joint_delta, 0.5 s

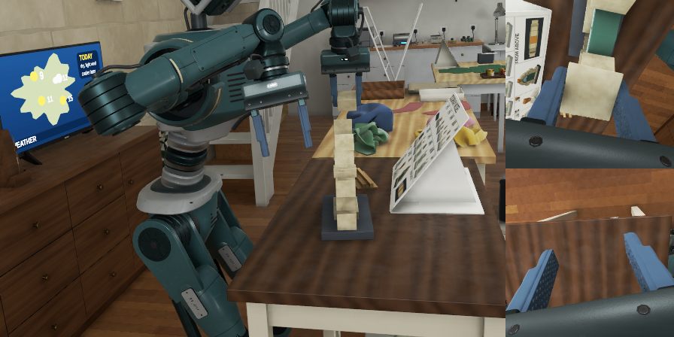R joints 117 89 -92 138 -87 107 -50, 304 -365 289, 19 -19 -96, -98 -14 -17, 66. L joints 114 19 -94 105 112 -98 0, 367 50 300, -1 17 -99, -100 -8 0, 43. Torso joints 415. Base. Camera 522 -1350 522, -27 93 -26, 96 26 -7

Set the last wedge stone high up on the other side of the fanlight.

R499502499501499498499500 L471398467447486515559492 T501
